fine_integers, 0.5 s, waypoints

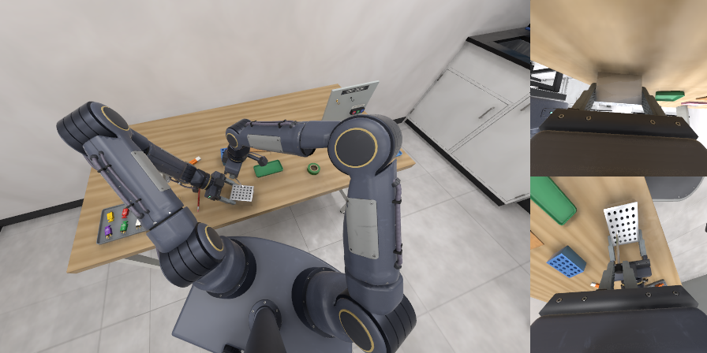R 367 243 168, -3 26 -96, -100 -8 0, 14. L 345 251 31, 14 -74 -65, 98 18 0, 75. Camera 39 22 738, 52 15 -84, 28 -96 0
36664,24342,16843,-21672,20008,2961,1438,34475,25078,3094,15284,18385,-6989,7498

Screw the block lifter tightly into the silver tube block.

36106,23764,16523,-25154,13103,6745,40,34486,25030,3015,15283,18404,-6983,6496
